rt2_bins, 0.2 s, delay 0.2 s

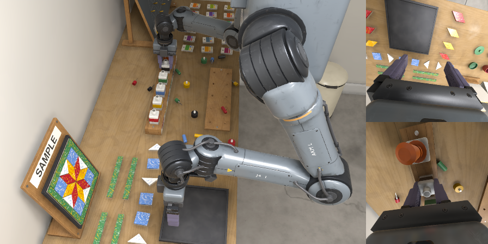R 363 -471 66, 0 -1 -100, -100 0 0, 35. L 220 290 209, 0 0 -100, 0 100 0, 94. Base. Camera 146 804 1119, 7 -67 -74, -99 -11 0

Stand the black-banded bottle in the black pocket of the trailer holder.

0 128 128 129 128 128 128 120 128 128 128 128 128 128 0 128 128 128
